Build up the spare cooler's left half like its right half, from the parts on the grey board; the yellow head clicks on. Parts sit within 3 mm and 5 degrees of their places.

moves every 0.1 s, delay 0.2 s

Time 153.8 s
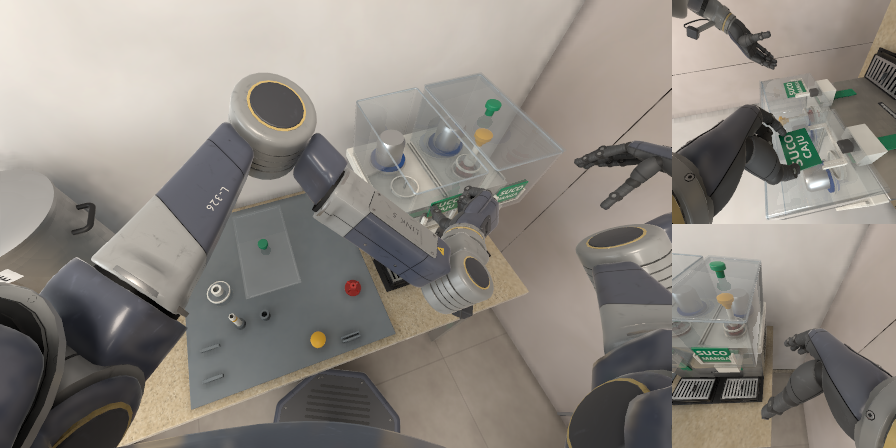C557 R636619349450587502504500600096t515488623i521606624m504606625r487607622l472604602e597591288 L557618334483550585405513473034t515488624i516422626m507455562r490457556l478458550e479558317 E506557

L498501499499498503500
L500501500498499504500
L501501500496499504500
L501502501496500504500
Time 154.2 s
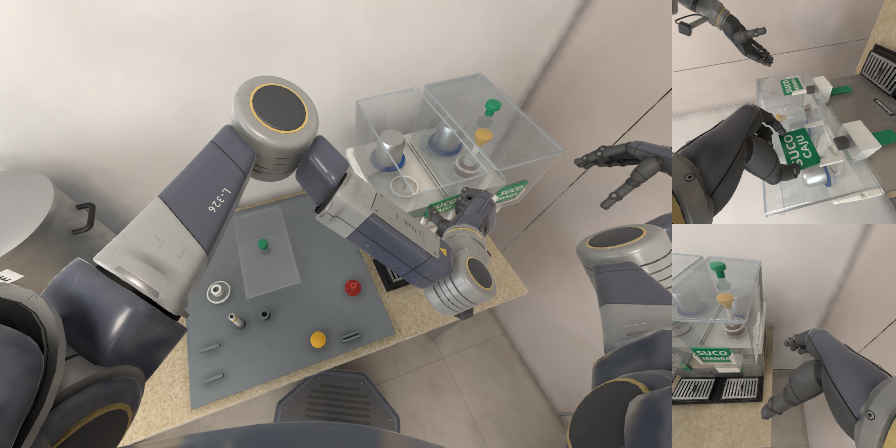C557 R636619349450587502504500600096t515488623i521606624m504606625r487607622l472604602e597591288 L556619333479551584405510470034t515487624i516422626m507455562r490457556l478458550e480559317 E506557

L501502501496501504500
L501502500496500502500
L501501500
L500500499499501500500
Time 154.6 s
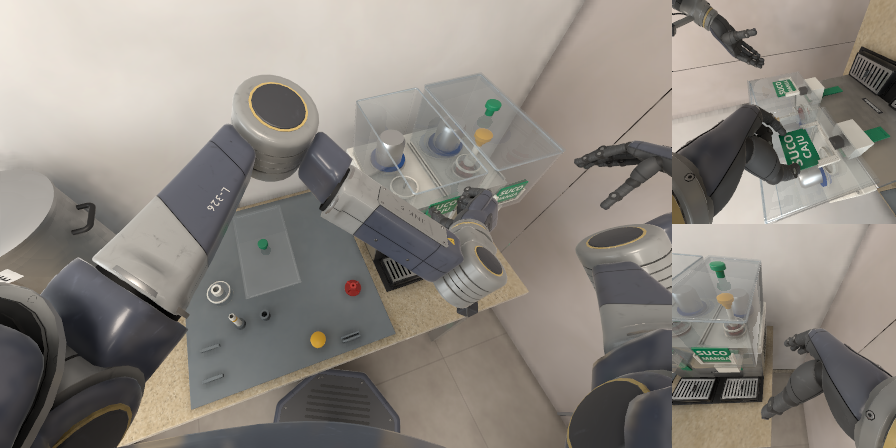C557 R636619349450587502504500600096t515488623i521606624m504606625r487607622l472604602e597591288 L557620334475554580405502469034t515488624i516422626m507455562r490457556l478458550e480558317 E506557

hold
hold
hold
L499502499
Re501499500 L499505500499500499500e501500499
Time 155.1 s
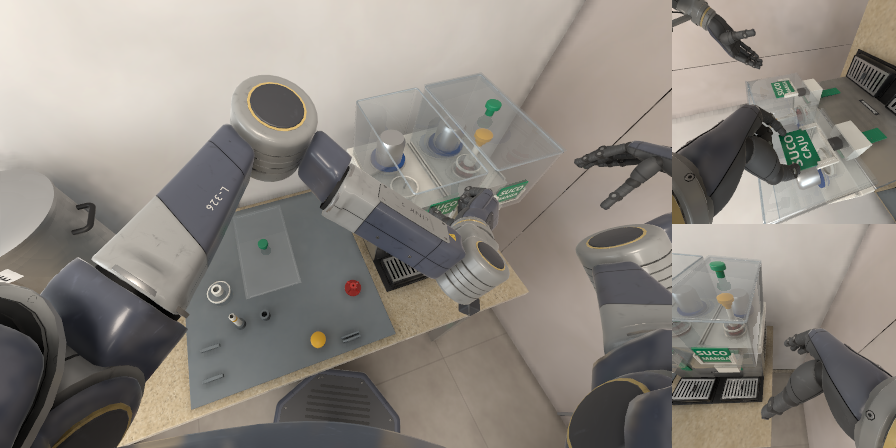C557 R636619349450587502504500600096t515488623i521606624m504606625r487607622l472604602e597591288 L557620334476556579405502470034t515488624i516422626m507455562r490457556l478458550e480558317 E506557

L499508500497500499500
L500510501497500499500
L499509501497499499500
L499506500
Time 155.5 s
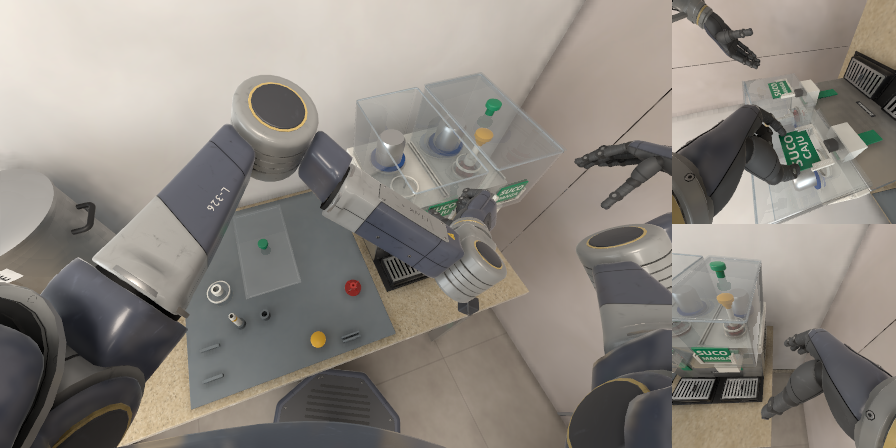C557 R636619349450587502504500600096t515488623i521606624m504606625r487607622l472604602e597591288 L557623335476558578405501469034t515488624i516423625m507455562r490457556l478458550e480558317 E506557

L499502500499500499500
L499500499
hold
hold
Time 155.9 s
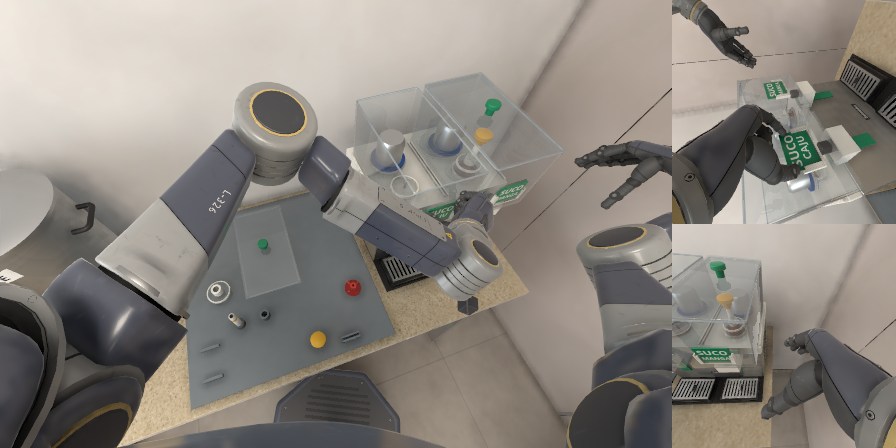C557 R636619349450587502504500600096t515488623i521606624m504606625r487607622l472604602e597591288 L557625335476560576405502468034t515488624i516423625m507455562r490457556l478458550e480560317 E506557

L498499499
L497499499
L497499499
L497499499
hold
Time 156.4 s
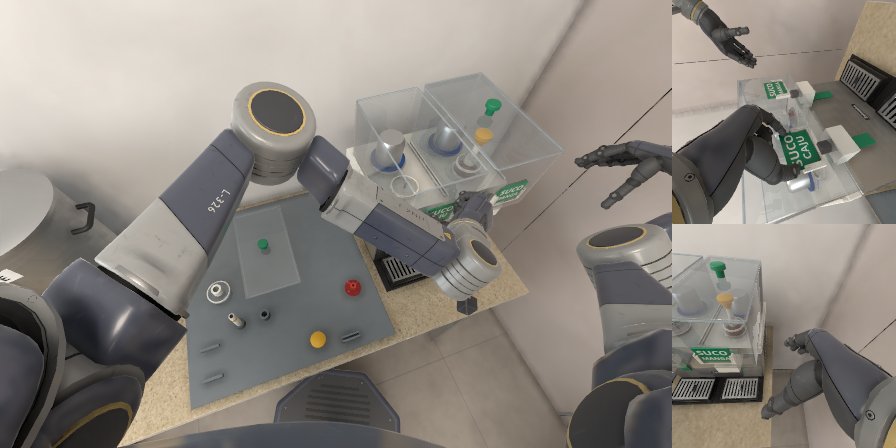C557 R636619349450587502504500600096t515488623i521606624m504606625r487607622l472604602e597591288 L557625335476560576405502469034t515488624i516423625m507455562r490457556l478458550e479560317 E506557

L499500499
hold
L499499499
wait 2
Lt501483498i501516497m500500501r500500501l500500501
Lt500496500i500502500m500501505r500501502l501502502
Lt500510501i499487501m500503508r500501505l501503505
Lt500515500i500481500m500501507r500502505l501502508
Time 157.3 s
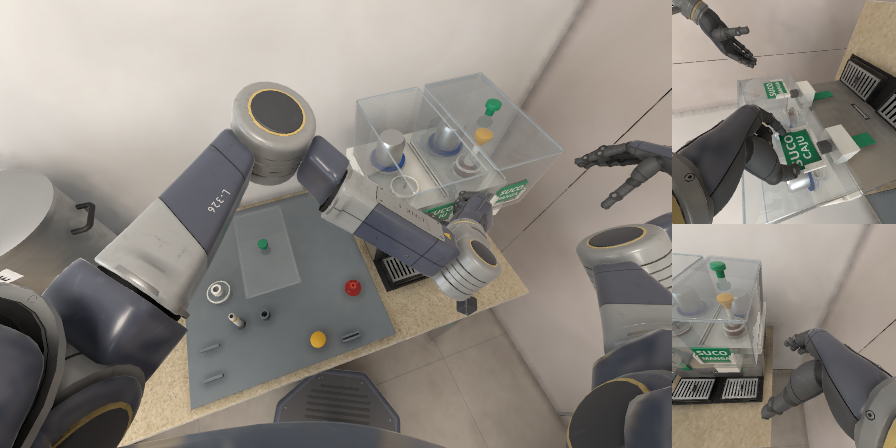C557 R636619349450587502504500600096t515488623i521606624m504606625r487607622l472604602e597591288 L557625335476560576405502469034t515488624i516422625m507455563r490457556l478458551e479560317 E506557

Lt500515499i500482499m499500506l500501506
Li500492499m499499505r500500502
Li500498500m500500503r500500502l500500502
hold
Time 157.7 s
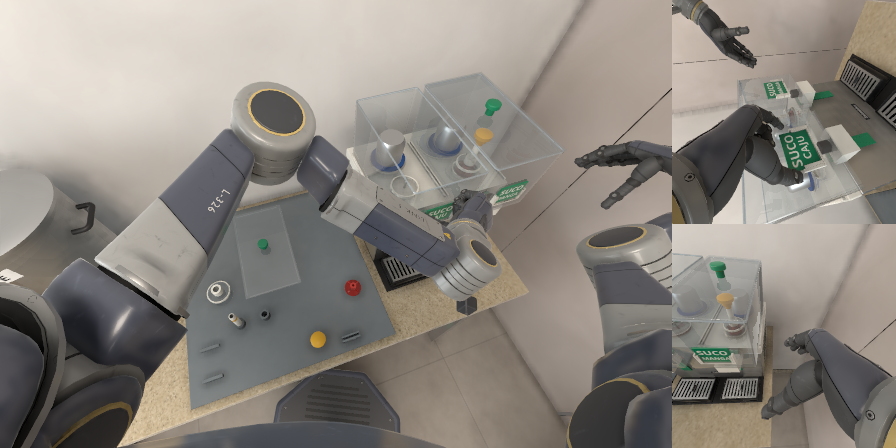C557 R636619349450587502504500600096t515488623i521606624m504606625r487607622l472604602e597591288 L557625335476560576405502469054t515501625i515405626m506457571r490459562l479461558e479560317 E506557

Lt500500501i500501500r500500502
Lr500500502
L499498498t500499500
L499497497r500501501
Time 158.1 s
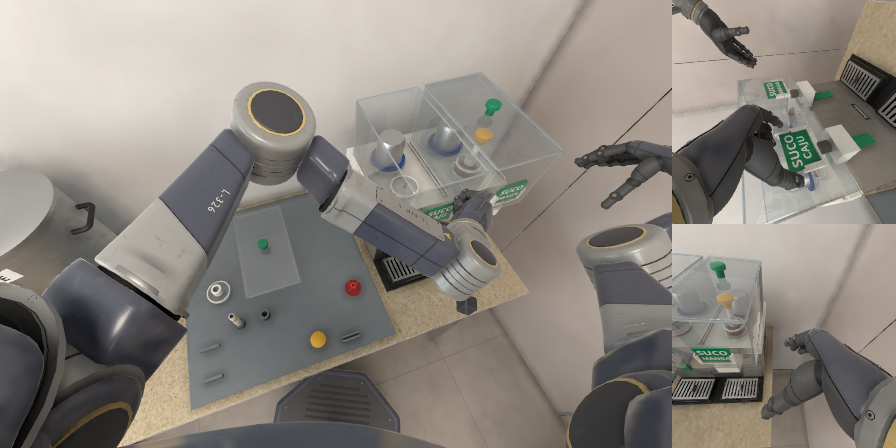C557 R636619349450587502504500600096t515488623i521606624m504606625r487607622l472604602e597591288 L557625335476560576405502469058t515504624i515404626m506457574r490459564l478461560e479560317 E506557

L500496495t500494500i500508500r500501501
L501494491t500488500i500512500
L499495487499499499500t500488500i500511500
L495497484498497498500t500489500i500511500
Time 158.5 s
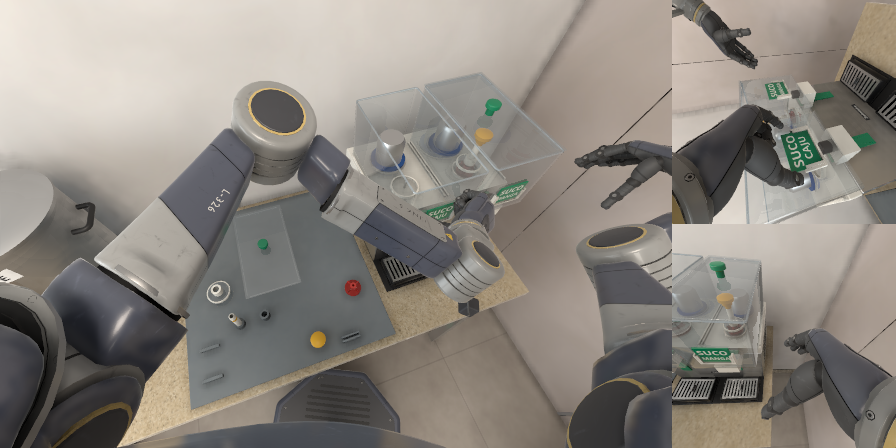C557 R636619349450587502504500600096t515488623i521606624m504606625r487607622l472604602e597591288 L557624334476560576405502469052t515500625i515409626m506457574r490460566l478461560e479560317 E506557

L490504482495495496500t500490500i500511500e500503500
L484511481493493494500t500490500i500511500
L476518483491491493500t500491500i500506500
L471525484489490491500t500502500
